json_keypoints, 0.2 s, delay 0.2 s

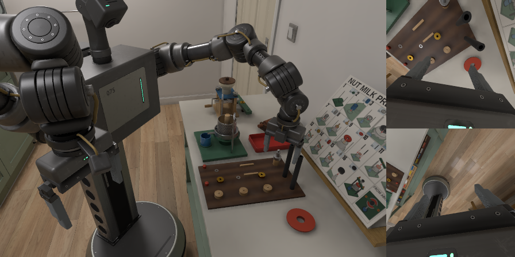R 422 -387 398, 0 0 -100, 0 -100 0, 110. L 642 174 186, 0 0 -100, 99 -15 0, 92. Base. Camera 752 -565 768, -44 70 -56, 86 52 -2
{"right": {"points": [422.0, -387.2, 518.3, 422.1, -322.3, 398.2, 422.1, -452.3, 398.4]}, "left": {"points": [642.5, 173.6, 306.5, 697.9, 165.2, 186.4, 586.8, 182.0, 186.5]}, "base": [0.0, 0.0, 0.000]}

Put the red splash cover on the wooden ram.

{"right": {"points": [422.2, -387.5, 518.2, 422.3, -322.5, 398.2, 422.2, -452.5, 398.2]}, "left": {"points": [684.9, 146.1, 254.5, 739.5, 171.8, 135.1, 639.8, 108.0, 134.4]}, "base": [0.0, 0.0, -0.001]}
